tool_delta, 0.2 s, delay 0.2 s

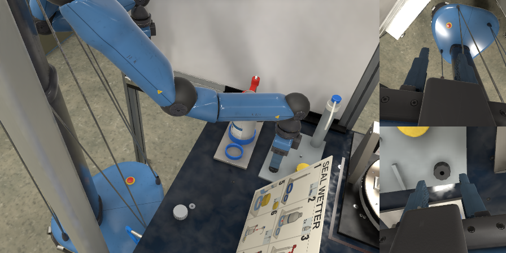R 292 842 636, 0 100 0, -41 0 -91, 50. L -156 742 1041, 0 100 0, 19 0 -98, 42. Base. Camera 915, 1 74 67, 100 -2 0

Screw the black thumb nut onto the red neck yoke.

R500500505 L500500500 B500500500
